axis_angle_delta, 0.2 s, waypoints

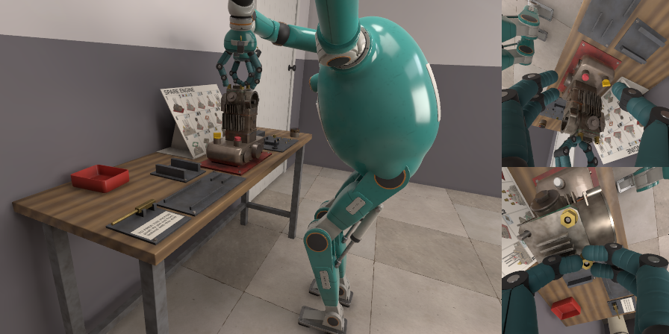R 412 126 975, 0 0 -100, -95 30 0, 3, tips 0 -11 129, 12 5 129, -12 13 131. L 327 326 1003, 11 -24 -97, 91 42 0, 63, tips 0 41 145, 12 -39 147, -12 -39 147. Base. Camera -89 1158 1063, 38 -86 -33, -91 -42 4

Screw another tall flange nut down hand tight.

right position: -0.3 0.1 0.0; rotation: 0.00 0.00 -1.00 30.3; gripper: 0.0; thumb: 0.0 0.6 -0.3; index: 0.0 -0.2 -0.1; middle: 0.0 -0.6 -0.3
left position: 0.0 0.0 0.0; gripper: 6.3; thumb: 0.0 0.0 0.0; index: 0.0 -0.1 0.0; middle: 0.0 0.0 0.0
base: 0.0 0.0 0.0
